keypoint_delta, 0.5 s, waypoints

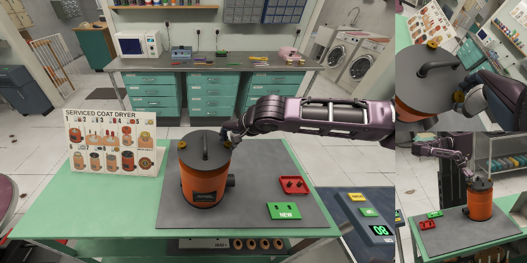R 99 372 356, 1 100 -1, -46 1 89, 18, tips 10 24 104, 20 56 105, 4 54 104, -8 33 50, -17 33 45. Base. Camera 653, 0 66 75, 100 0 0

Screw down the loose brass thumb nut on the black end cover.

R497500499468500516533499485t506524491i498486496m500490496r499501497l500501498 B500500500
